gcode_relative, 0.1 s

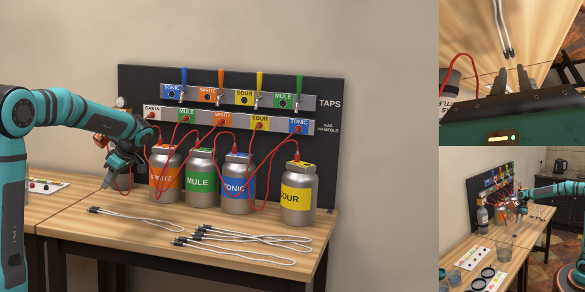R 620 -145 893, 15 48 -86, -95 30 0, 24. Camera -1212 -557 1493, 97 2 -24, 3 -100 3

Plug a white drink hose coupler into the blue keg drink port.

G91 G1 X1.4 Y4.5 Z-12.0 A0.8 B-0.3 C-0.1 S23.6
